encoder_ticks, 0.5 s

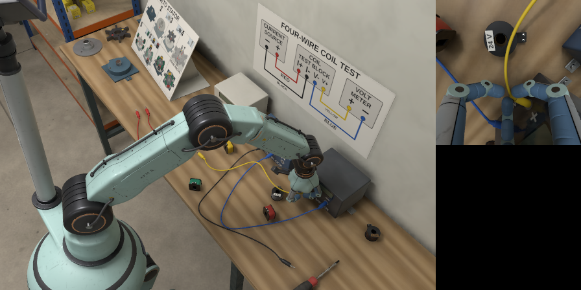R joints 21 45 78 7 43 -29, 567 -214 35, 11 0 -99, 99 5 11, 12, tips 0 -15 132, 12 7 133, -12 5 132. Torso joints 265. Base. Camera -86 -629 1173, 38 51 -77, 80 -60 0
2285,2560,2940,2133,2536,1723,12,0,-15,132,12,7,133,-12,5,132,265,0,0,2048

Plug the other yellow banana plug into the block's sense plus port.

2286,2529,2966,2135,2542,1706,15,0,-16,132,13,8,133,-13,8,133,265,0,0,2048
